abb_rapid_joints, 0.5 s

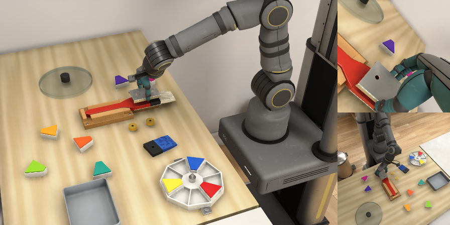R joints 2 3 -6 113 -41 65 100, 410 -155 59, 0 0 -100, -1 -100 0, 50, tips 13 8 104, 18 70 106, 3 70 105. Torso joints 349. Base. Camera 716 878 843, -27 -73 -63, -94 35 0
MoveAbsJ [1.9,2.7,-6.5,112.8,-40.9,65.1,99.9], vmax, fine, tool0;
g_MoveTo 49.7;
Set_thumb [12.9,7.6,104.5];
Set_index [18.0,69.6,105.5];
Set_middle [3.5,70.3,105.1];
Set_torso [348.5];
Set_base [0.0,0.0,0.0];

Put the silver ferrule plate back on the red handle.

MoveAbsJ [2.0,3.5,-6.5,114.1,-41.4,63.5,101.4], vmax, fine, tool0;
g_MoveTo 34.8;
Set_thumb [13.8,27.9,102.5];
Set_index [17.6,56.5,104.3];
Set_middle [3.6,62.6,104.0];
Set_base [0.1,-0.1,0.0];
